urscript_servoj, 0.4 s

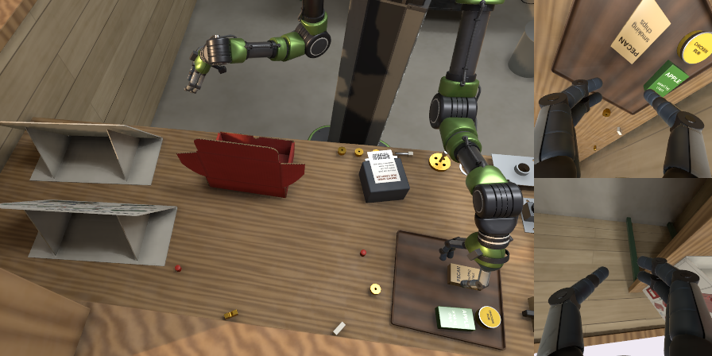R joints 40 -10 120 -48 -91 -66, 328 -564 83, 31 -50 -81, 86 51 1, 39, tips 0 -29 146, 12 28 147, -12 28 146. L joints 20 24 90 -8 -73 -150, 645 416 111, 14 -15 -98, 70 72 -1, 58, tips 0 38 146, 12 -36 146, -12 -37 147. Torso joints 677. Base. Camera 1082 138 1057, -44 -25 -86, -42 91 -4
servoj([0.6898, -0.1697, 2.0925, -0.8447, -1.5933, -1.1562]) # right
rq_move(176) # right
set_thumb([0.000, -0.029, 0.146]) # right
set_index([0.012, 0.028, 0.147]) # right
set_middle([-0.012, 0.028, 0.146]) # right
servoj([0.3542, 0.4118, 1.5664, -0.1352, -1.2763, -2.6258]) # left
rq_move(139) # left
set_thumb([0.000, 0.038, 0.146]) # left
set_index([0.012, -0.036, 0.146]) # left
set_middle([-0.012, -0.037, 0.147]) # left
set_torso([0.677])
set_base([0.000, 0.000, 0.0000])

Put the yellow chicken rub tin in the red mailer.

rq_move(177) # right
set_thumb([0.000, -0.029, 0.145]) # right
servoj([0.4914, 0.6355, 1.1871, -0.0613, -1.1032, -2.7284]) # left
rq_move(138) # left
set_index([0.012, -0.036, 0.147]) # left
set_middle([-0.012, -0.038, 0.147]) # left
set_base([0.000, 0.000, -0.0001])
